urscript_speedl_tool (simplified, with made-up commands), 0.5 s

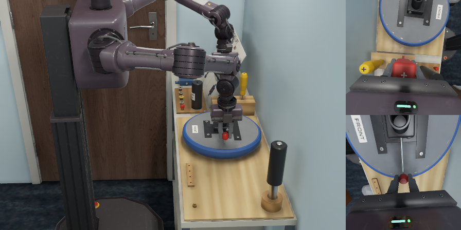R 191 922 1465, 1 100 0, 100 -1 2, 25. L 221 863 1820, 2 94 -34, -100 1 -3, 42. Base. Camera 1035, 0 50 87, 100 0 0

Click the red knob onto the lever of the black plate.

right: speedl(in_tool([0.000, 0.002, -0.029, -0.01, -0.01, 0.00]), a=5)
right: rq_move(254)
left: speedl(in_tool([0.000, -0.003, 0.004, 0.00, -0.01, 0.00]), a=5)
left: rq_move(102)
set_base([0.000, 0.000, 0.000])
